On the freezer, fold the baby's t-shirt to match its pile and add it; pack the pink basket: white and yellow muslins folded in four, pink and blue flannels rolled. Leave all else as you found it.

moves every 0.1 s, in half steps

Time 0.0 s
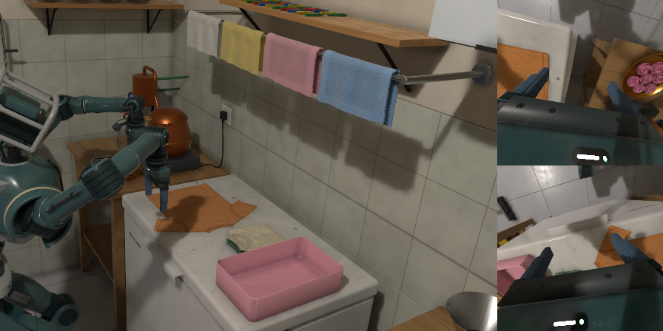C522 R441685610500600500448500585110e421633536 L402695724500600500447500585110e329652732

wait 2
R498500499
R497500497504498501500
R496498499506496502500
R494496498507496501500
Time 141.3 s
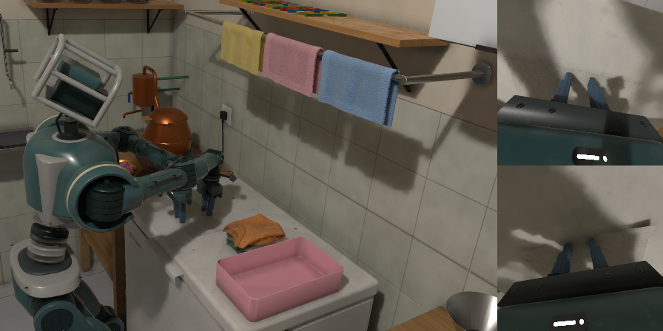C522 R479727674493600496553500415032e462658606 L455727659507600505447500585032e394670705

R500508500 L500506500
R500506500 L500506500500500500500
R500506500 L500508500
R500506500
R500508500 L500506500
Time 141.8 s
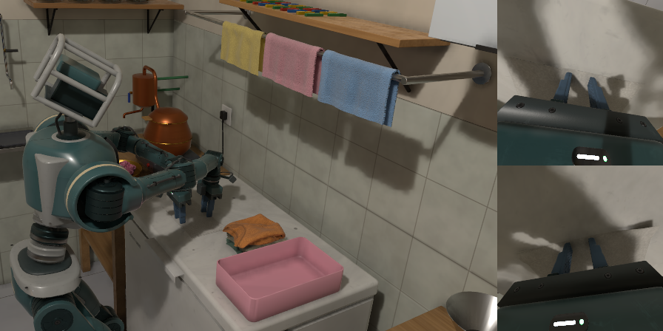C522 R478728674493600496553500415032e461658606 L455727659507600505448500585032e393670704

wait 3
R500506500
hold
hold
R500506500499500502494 L500506500500500500495
hold
hold
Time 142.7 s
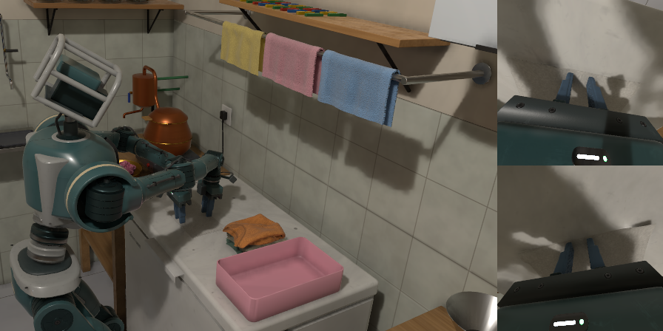C522 R479728674493600496553500415026e460659606 L455727659508600505448500585027e393670704

R498506499500500500500
R498508499500500500496 L499508502499500502495
hold
R498506499 L500506500
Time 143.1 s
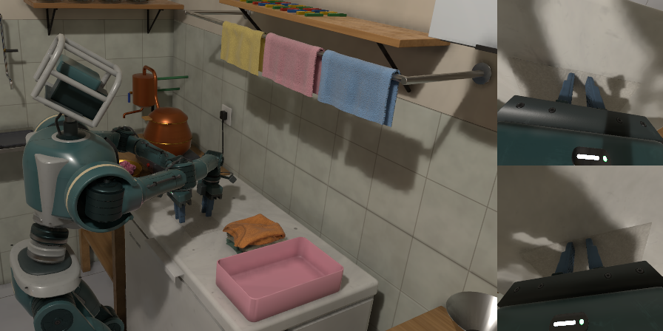C522 R478728674493600496553500415023e461659606 L455727659507600505448500585022e393670705

hold
R500506500499500502495 L500506500500500500495
hold
R498508499 L499508502
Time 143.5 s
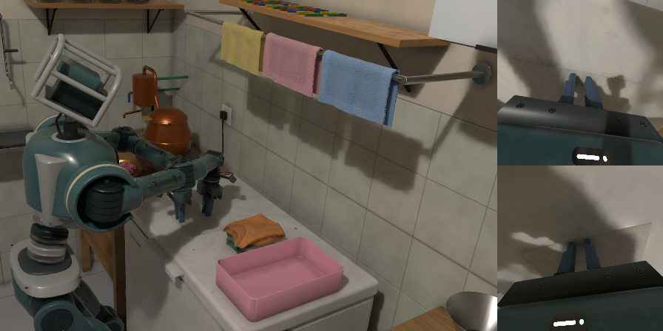C522 R478728674493600496553500415018e461659606 L455727659508600505448500585018e393670704

R498508499500500500500
R500506500500500500495 L499506502500500500496
hold
L500508500
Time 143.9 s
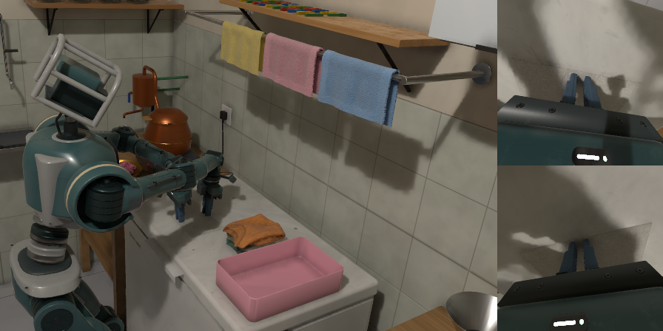C522 R478728674493600496553500415013e461658606 L455727659508600505448500585014e393670705

R498508499
R498508499500500500496 L500506500499500502495
hold
R501506498499500502500 L500508500500500500500
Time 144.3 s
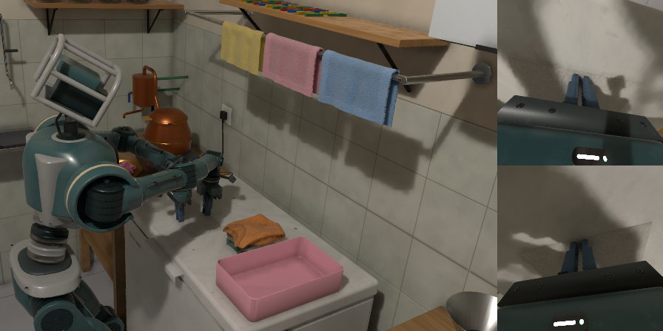C522 R478728674493600496552500415009e462658605 L455727659507600504448500585008e393671705

hold
R500508500499500502497 L500506500500500500497
hold
R498508499500500500505 L500508500500500500507
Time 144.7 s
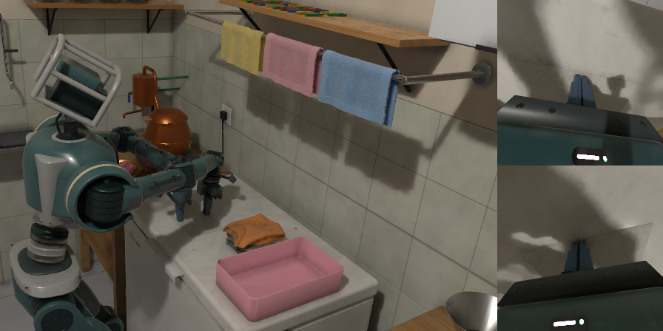C522 R478728674493600496552500415002e461659606 L455727659508600505448500585001e393671705

hold
R500506500499500502495 L500506500499500502495
R500506500
L499508502
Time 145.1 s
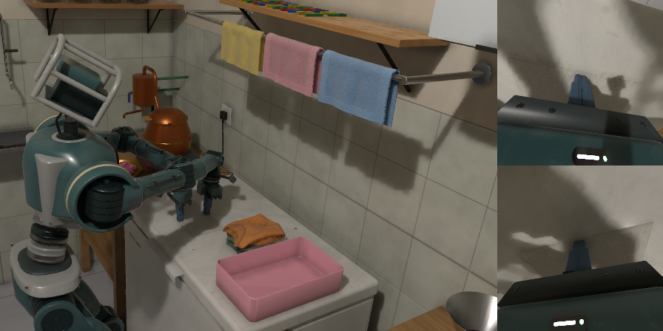C522 R478728674493600496552500415000e461659606 L456727659507600504448500585000e393671704

R500508497500500500500
hold
L500506500
R500506500
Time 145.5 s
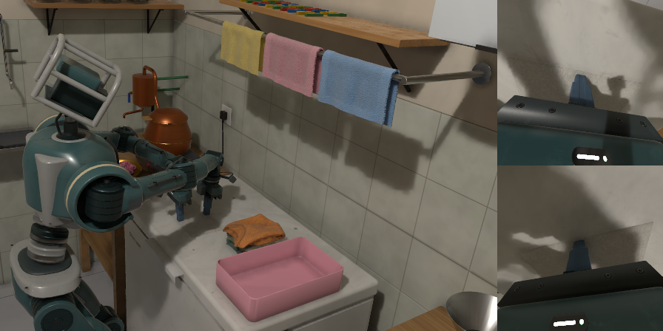C522 R478728674493600496552500415000e462658605 L456727659508600504448500585000e393671705

L500508500
hold
R498508499
hold
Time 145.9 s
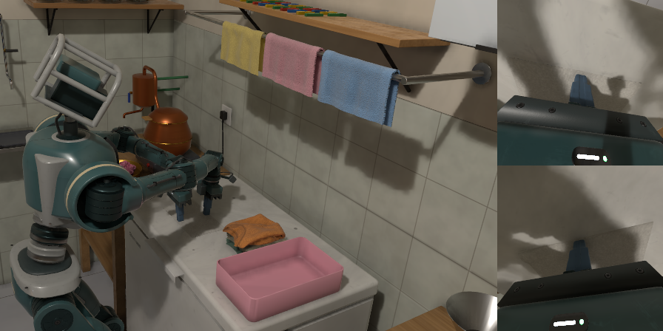C522 R478728674493600496552500415000e461658605 L456727659508600504448500585000e393671705

L500506500
hold
hold
L500508500
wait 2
R501498498 L497500500502500501500
R501490498497498503512 L497496500502500501512
R503490500 L498494499
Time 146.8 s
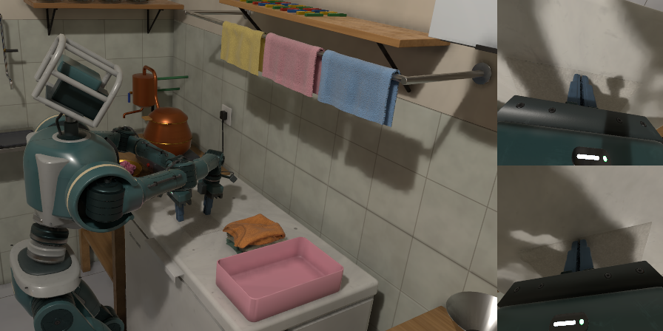C522 R479726674492600495553500415007e461658606 L455726659507600505448499585007e394670705

hold
hold
R500500500500500500511 L500502500500498500511
hold
